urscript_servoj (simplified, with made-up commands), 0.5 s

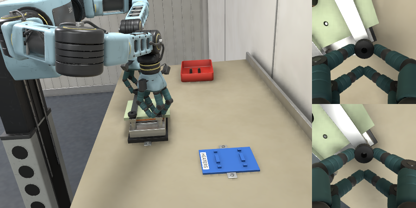R joints 91 48 -103 122 83 -79 108, 384 -143 100, 0 0 -100, 83 -55 0, 22, tips 18 -19 130, 19 19 131, -19 5 127, -19 -6 126. L joints 88 34 -102 128 -99 81 -108, 316 64 100, 0 0 -100, -92 39 0, 22, tips 19 19 131, 19 -19 131, -19 -6 126, -19 6 126. Torso joints 778. Base. Camera 459 -1001 530, -7 90 -42, 99 4 -9
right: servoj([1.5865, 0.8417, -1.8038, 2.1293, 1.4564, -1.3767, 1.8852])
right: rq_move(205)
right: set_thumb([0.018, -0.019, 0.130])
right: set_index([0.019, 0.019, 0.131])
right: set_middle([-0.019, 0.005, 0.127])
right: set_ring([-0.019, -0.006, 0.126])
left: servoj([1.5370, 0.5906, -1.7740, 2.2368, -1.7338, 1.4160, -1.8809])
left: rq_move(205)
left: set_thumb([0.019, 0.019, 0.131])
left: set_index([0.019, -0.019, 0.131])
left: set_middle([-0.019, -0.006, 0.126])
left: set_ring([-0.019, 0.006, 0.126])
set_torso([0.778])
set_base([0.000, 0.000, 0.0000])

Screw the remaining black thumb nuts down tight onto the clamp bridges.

right: servoj([1.5648, 0.8004, -1.7806, 2.1424, 1.4453, -1.3936, 2.8807])
right: rq_move(235)
right: set_thumb([0.018, -0.020, 0.130])
right: set_index([0.019, 0.020, 0.131])
right: set_middle([-0.019, 0.006, 0.127])
right: set_ring([-0.019, -0.007, 0.126])
left: servoj([1.5756, 0.5318, -1.7994, 2.1703, -1.7004, 1.3823, -2.8215])
left: rq_move(235)
left: set_thumb([0.019, 0.020, 0.131])
left: set_index([0.019, -0.020, 0.131])
left: set_middle([-0.019, -0.007, 0.126])
left: set_ring([-0.019, 0.007, 0.126])
set_base([0.000, 0.000, 0.0001])
